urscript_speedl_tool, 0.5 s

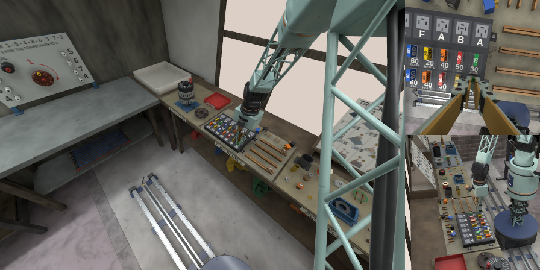R 229 666 547, 0 100 0, 70 0 -72, 7. Base. Camera 710, 0 74 67, 100 0 0

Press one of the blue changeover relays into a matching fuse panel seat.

speedl(in_tool([-0.001, 0.001, -0.013, 0.00, 0.00, 0.00]), a=5)
rq_move(223)
set_base([0.000, 0.000, 0.000])
